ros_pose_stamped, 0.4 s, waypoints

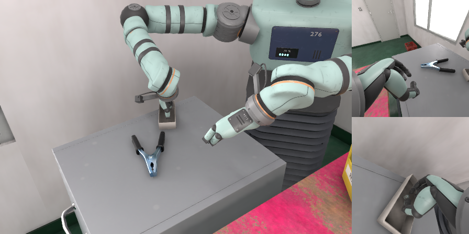R 369 -379 9, -1 6 -100, -96 -28 0, 7, tips 14 25 90, 15 54 92, 5 36 62. L 596 -184 131, -44 -39 -81, -76 64 11, 8, tips 15 -25 90, 15 -54 91, 5 -36 62. Camera 1146 -91 570, -78 -26 -57, -29 96 -5
right_pose: {position: {x: 0.3690, y: -0.3786, z: 0.0092}, orientation: {x: -0.801, y: 0.598, z: 0.024, w: 0.020}}
right_gripper: {position: 0.0069}
right_thumb: {thumb_x: 0.0142, thumb_y: 0.0251, thumb_z: 0.0904}
right_index: {index_x: 0.0148, index_y: 0.0536, index_z: 0.0915}
right_middle: {middle_x: 0.0052, middle_y: 0.0358, middle_z: 0.0615}
left_pose: {position: {x: 0.5964, y: -0.1840, z: 0.1306}, orientation: {x: 0.418, y: -0.855, z: 0.080, w: 0.298}}
left_gripper: {position: 0.0079}
left_thumb: {thumb_x: 0.0148, thumb_y: -0.0247, thumb_z: 0.0905}
left_index: {index_x: 0.0148, index_y: -0.0541, index_z: 0.0914}
left_middle: {middle_x: 0.0049, middle_y: -0.0363, middle_z: 0.0625}

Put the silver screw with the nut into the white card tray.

right_pose: {position: {x: 0.3689, y: -0.3789, z: 0.0268}, orientation: {x: -0.801, y: 0.598, z: 0.024, w: 0.020}}
right_gripper: {position: 0.0071}
right_thumb: {thumb_x: 0.0143, thumb_y: 0.0252, thumb_z: 0.0904}
right_index: {index_x: 0.0148, index_y: 0.0535, index_z: 0.0914}
right_middle: {middle_x: 0.0053, middle_y: 0.0364, middle_z: 0.0620}
left_pose: {position: {x: 0.5963, y: -0.1839, z: 0.1306}, orientation: {x: 0.418, y: -0.855, z: 0.080, w: 0.298}}
left_gripper: {position: 0.0078}
left_thumb: {thumb_x: 0.0139, thumb_y: -0.0257, thumb_z: 0.0903}
left_index: {index_x: 0.0143, index_y: -0.0543, index_z: 0.0913}
left_middle: {middle_x: 0.0056, middle_y: -0.0356, middle_z: 0.0618}
